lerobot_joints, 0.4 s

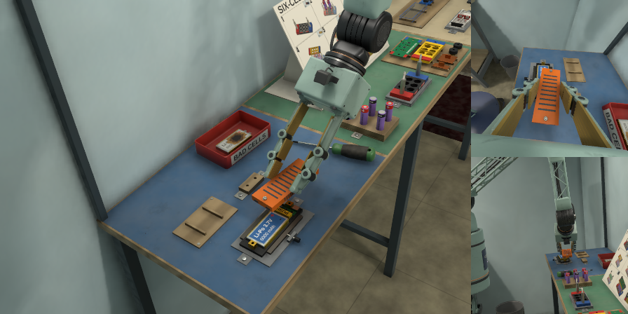R joints 26 53 123 -113 -48 5, 621 -35 85, 9 72 -68, 99 -12 1, 55. Torso joints 220. Base. Camera 186 601 771, 52 -58 -63, -78 -61 -8
{"j1.pos": 26.5, "j2.pos": 53.2, "j3.pos": 122.5, "j4.pos": -113.1, "j5.pos": -48.5, "j6.pos": 5.1, "grip.pos": 31, "t1.pos": 220.3, "forward.pos": 0.0, "left.pos": 0.0, "turn_left.pos": 0.0}

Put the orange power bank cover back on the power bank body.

{"j1.pos": 20.4, "j2.pos": 54.4, "j3.pos": 123.7, "j4.pos": -111.4, "j5.pos": -48.3, "j6.pos": 1.9, "grip.pos": 28, "t1.pos": 220.2, "forward.pos": 0.0, "left.pos": -0.1, "turn_left.pos": 0.0}
